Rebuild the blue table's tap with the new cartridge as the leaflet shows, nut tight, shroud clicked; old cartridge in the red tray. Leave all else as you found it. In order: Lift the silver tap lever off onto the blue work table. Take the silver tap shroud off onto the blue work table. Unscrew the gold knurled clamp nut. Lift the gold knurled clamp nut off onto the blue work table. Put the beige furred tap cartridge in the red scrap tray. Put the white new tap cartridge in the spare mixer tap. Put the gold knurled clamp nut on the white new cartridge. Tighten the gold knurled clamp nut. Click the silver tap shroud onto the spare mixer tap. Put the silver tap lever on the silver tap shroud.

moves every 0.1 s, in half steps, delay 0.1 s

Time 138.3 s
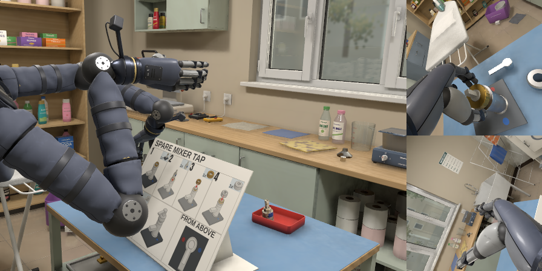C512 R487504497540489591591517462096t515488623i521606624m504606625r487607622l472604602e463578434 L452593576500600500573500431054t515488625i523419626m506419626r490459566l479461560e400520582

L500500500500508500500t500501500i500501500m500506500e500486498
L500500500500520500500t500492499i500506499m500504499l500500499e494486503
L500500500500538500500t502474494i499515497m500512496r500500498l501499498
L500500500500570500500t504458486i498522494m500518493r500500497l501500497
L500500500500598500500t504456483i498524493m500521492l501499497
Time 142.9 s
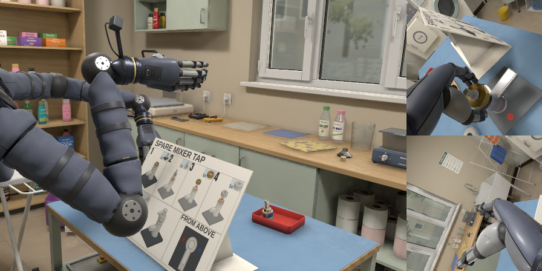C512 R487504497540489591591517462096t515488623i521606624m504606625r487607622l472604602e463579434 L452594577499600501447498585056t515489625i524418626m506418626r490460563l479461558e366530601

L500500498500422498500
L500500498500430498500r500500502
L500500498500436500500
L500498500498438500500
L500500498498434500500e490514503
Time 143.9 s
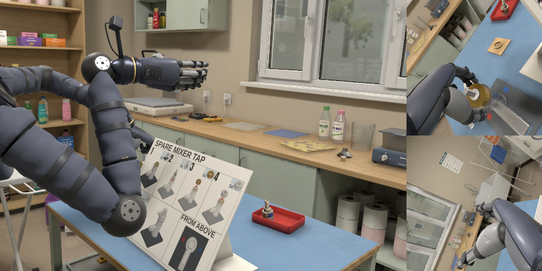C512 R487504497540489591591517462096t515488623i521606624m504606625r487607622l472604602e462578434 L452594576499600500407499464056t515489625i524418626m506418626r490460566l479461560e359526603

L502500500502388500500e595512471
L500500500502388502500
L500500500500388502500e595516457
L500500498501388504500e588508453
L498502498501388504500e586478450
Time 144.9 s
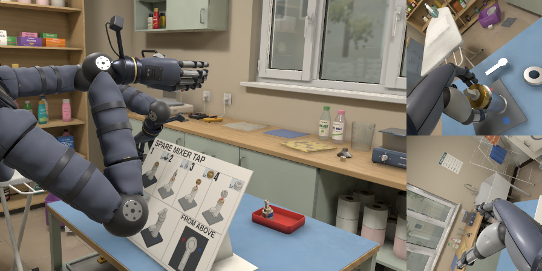C512 R488504497540489591591517462096t515488623i521606624m504606625r487607622l472604602e463578434 L452594576500600500570500429056t515489625i524418626m506418626r490460566l479461560e399521583

L500500500498500500500
L500500500m500501500
Lt500491500i500509500m500505500
Lt500490500i500511500e500488498
L500498500500502500500t500496500i500505500m500505500
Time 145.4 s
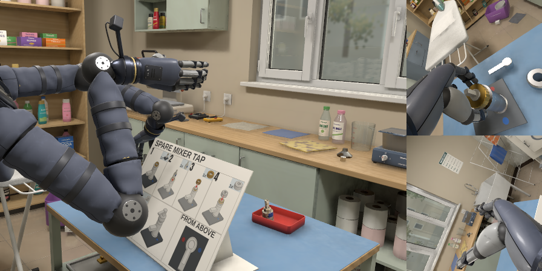C512 R488504497540489591591517462096t515488623i521606624m504606625r487607622l472604602e463578434 L452594576500600500573500432053t515487625i524419626m506419626r490460566l479461560e400521582

L500498500500506500500t500501500i500500499m500506500e501480496
L500500500500516500500t500490498i499507498m500505498r500500499e500480498
L500500498500530500500t502471493i499516497m500512496r500500497l500500498
L500500500500556500500t503457485i498523495m500519493
L500498500500588500500t503456483i497524494m499521493r500500497l501500497
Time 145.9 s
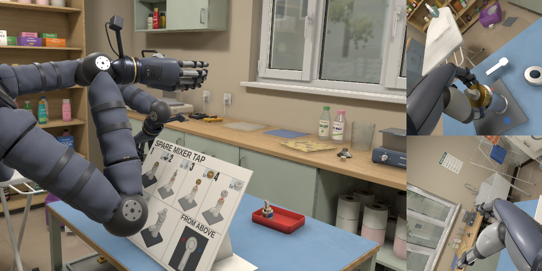C512 R487504497540489591591517462096t515488623i521606624m504606625r487607622l472604602e463578434 L452594576500600500564500423044t516483625i524424625m506423625r490460565l479461559e399517582

L500498500500606500500t504456483i497525494m499522493r500500497l501499497
L500498500500610498500t504458484i497524494m500521493r500500497
L500498500500612498500t504462487i498522495m501518494r500500497l500500498
L500498500500612500500t503468490i498518496m501515495r500500497l500500498e417484544
L500498500500610500500t503474493i498515497m500512497l500500498
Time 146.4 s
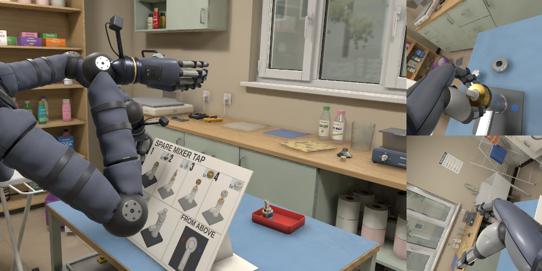C512 R487504497540489591591517462096t515488623i521606624m504606625r487607622l472604602e463578434 L452594576500600500476500403042t515482625i525425625m506424625r490460561l479460555e385512592

L500500500500610500500t502479496i498512498m500509498r500499497l500499498
L500500500500606500500t502482496i498510498m500508498l500499498
L500500498498598500500t501484497i498509498m500507498l500499498e440490516
L500500498498588500500r499499499e462474505
L500500498498570500500t502477495i498513498m500510497l500499499
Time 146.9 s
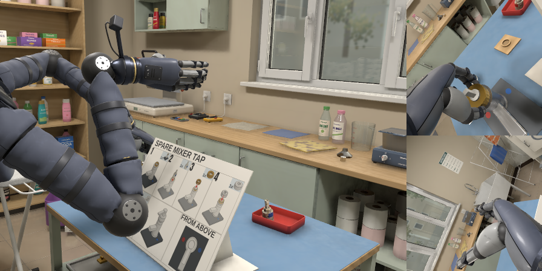C512 R487504497540489591591517462096t515488623i521606624m504606625r487607622l472604602e463578434 L452594576499600501406499467044t515483624i524424625m506424625r490459557l478459552e364510600

L500500498500554500500t503468491i498518497m500515496r499498499
L500498500500546500500t504463489i498520496m500517495
L500498500500546500500t504463488i498520495e493516505
L500500500500548500500t503465489i498519495m500516495e484550514
L500500500500554500500t502471492i498515496m500512496e482572517
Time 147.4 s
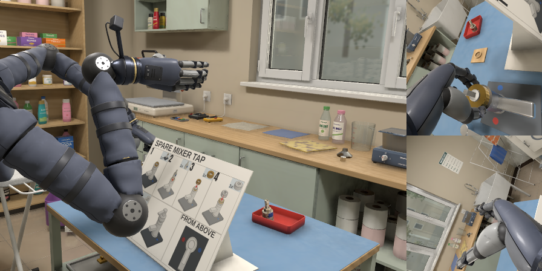C512 R488504497540489591591517462096t515488623i521606624m504606625r487607622l472604602e463578434 L452594576499600501402499519043t515483625i524425626m506425625r490457556l478458551e361507600

L500498500500558500500t501479496i498511498m501508498e488580514
Re496502503 L500498500500560500500t501480496i499510498m501507498e501574506
Re499504506 L500500500500570500500t501481496e520570497
L500500500500590500500
L500500500500604500500t501476494i498513497m500511497
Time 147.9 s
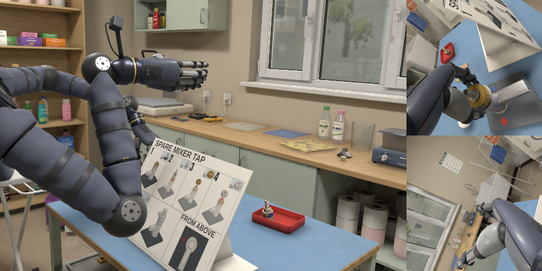C512 R487504497540489591591517462096t515488623i521606624m504606625r487607622l472604602e462579435 L452594576500600501426499568044t516483624i524425625m506424625r490457556l478458551e361527602

L500500498500610500500t502469492i497517497m500515496
L500500498500612500500t503466490i497519496m500516495
L500500498502612500500t503465489m500516495e606500451
L500498498502592500500t503466490e589486455
L500498500502550502500t502467491i498518496m500514496
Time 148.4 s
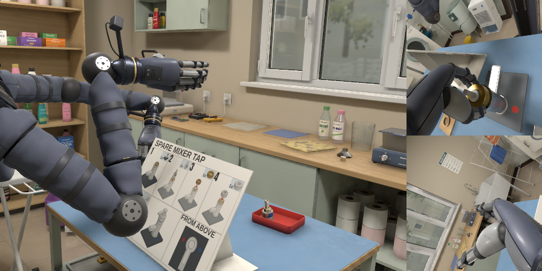C512 R488504497540489591591517462096t515488623i521606624m504606625r487607622l472604602e462579435 L452594576501600499517501599043t515482624i524425625m506425625r490457556l478458551e383533594

L500498500t502468491i498517496
Lt501471492i498515496m500512496
Lt500478495i498512498m500509498
Lt500479496i499511498m500508498
Lt500481496i499510498m500507498
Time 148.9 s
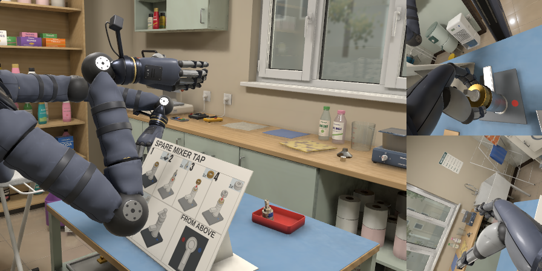C512 R487504497540489591591517462096t515488623i521606624m504606625r487607622l472604602e463579435 L452594576500600500538500593043t516483624i524425625m506425625r490457556l478458551e389532590

L500498500t500482496
Lt500480496i498511498
Lt501475494i498514497m500511497
Lt501467491i498518496m500515495
Lt502465489i498519496m500516495
Lt501471493i498515497m500513496
Lt500489498i499506499m500505499
Lt500501500i500499500m500499500
L500498500500498500500t500502500i500498500m500498500
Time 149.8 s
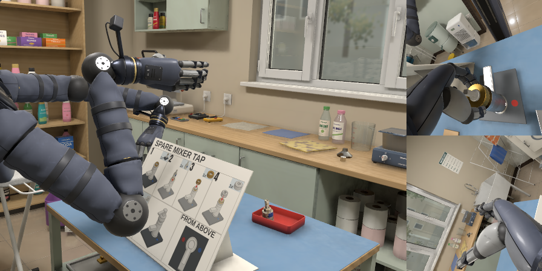C512 R487504497540489591591517462096t515488623i521606624m504606625r487607622l472604602e463579435 L452594576500600500538500593044t515483624i524425625m506424625r490457556l478458551e389532590

L500498500500494500500t500503500i500497500m500497500
L500498500500480500500t500504500i499496500m500496500
L500500500500462500500t500504500i499495500m500495500r500501502l500500502
L498500500500434500500i499497500m500497500r500502506l501502505e436496533
L498500502500406498500t500501500r500501504l500502503
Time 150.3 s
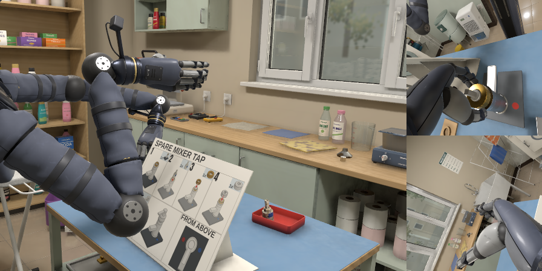C512 R488504497540489591591517462096t515488623i521606624m504606625r487607622l472604602e463579435 L453594576500600500517500599055t515488624i524419625m506418625r490458557l478458552e386532592

L498500502500390498500r500501503l501502505e397486545
L496500501500388500500r501502504l500500503
L498498498500400498500e419474525
Re500500500 L500498498500412498500r500501503l500500502e441462514
L500500498500420498500r500500502l501501502
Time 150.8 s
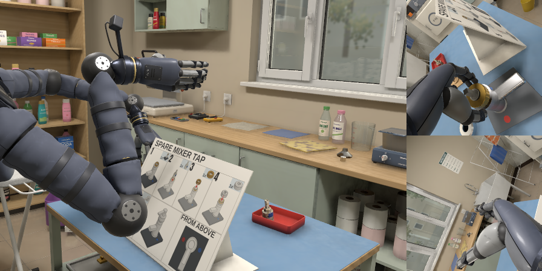C512 R487504497540489591591517462096t515488623i521606624m504606625r487607622l472604602e462579435 L452594577499600501430499571056t515489624i523418625m506418625r491461564l478460558e363528602

L500500500500430498500r500499502
L500498500500438500500r500499501e490462499
L500498498500442500500
L499500496500440500500e496502501
L500502498500434500500e496526503
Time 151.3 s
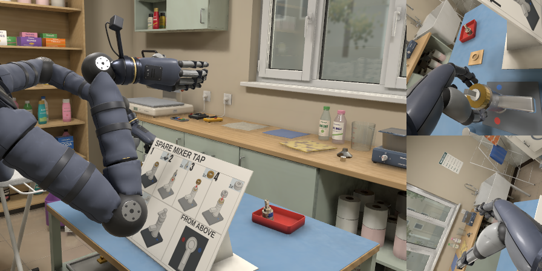C512 R487504497540489591591517462096t515488623i521606624m504606625r487607622l472604602e462579435 L452594576499600501402499518056t515489624i523418625m506418625r490460566l479461559e357518603

L500500502500430500500
L502498502500426498500
L502498500500416498500
L502500500500404500500
L502500500500394500500e586508476
